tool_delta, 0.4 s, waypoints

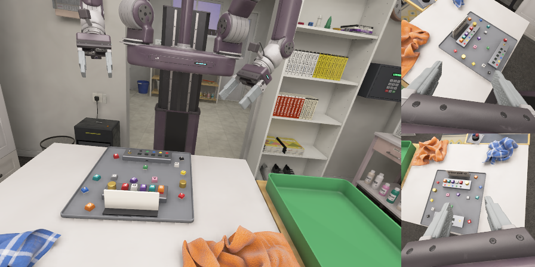R -301 121 664, 29 73 -61, -92 4 -39, 61. L 120 147 647, -59 73 -34, -49 1 87, 94. Base. Camera 433, 5 39 92, 99 -13 0

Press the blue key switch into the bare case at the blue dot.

R436521640510498487468 L501500501500500500500 B500500500
